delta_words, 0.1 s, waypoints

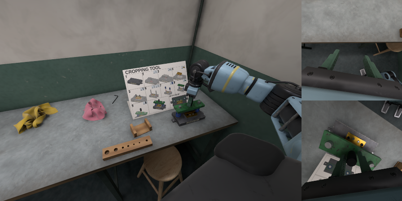R 230 435 516, 1 100 0, -50 0 -87, 33. L -469 400 44, -5 89 46, 99 0 10, 68. Base. Head -32 39. Camera 547, 0 63 78, 100 0 0

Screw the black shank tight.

R right 0 ccw 29 L right 1 B500500500 E502500
